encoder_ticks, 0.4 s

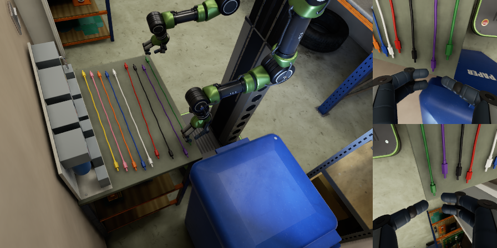R joints 6 -18 100 -12 -104 1, 332 -299 77, 28 -24 -93, 95 -3 30, 21, tips 0 -20 129, 12 19 130, -12 19 130. L joints -2 -16 99 -10 -104 5, 354 260 77, 32 21 -92, -95 4 -32, 22, tips 0 20 129, 12 -19 130, -12 -19 130. Torso joints 816. Base. Camera 732 694 1084, -33 -43 -84, -90 41 14
2116,1845,3187,1909,860,2064,21,0,-20,129,12,19,130,-12,19,130,2025,1863,3175,1933,861,2109,22,0,20,129,12,-19,130,-12,-19,130,816,0,0,2048

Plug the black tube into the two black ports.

2116,1841,3190,1909,861,2063,22,0,-20,129,12,19,130,-12,19,130,2024,1860,3179,1933,862,2110,22,0,21,129,12,-19,131,-12,-19,131,816,76,2,2057
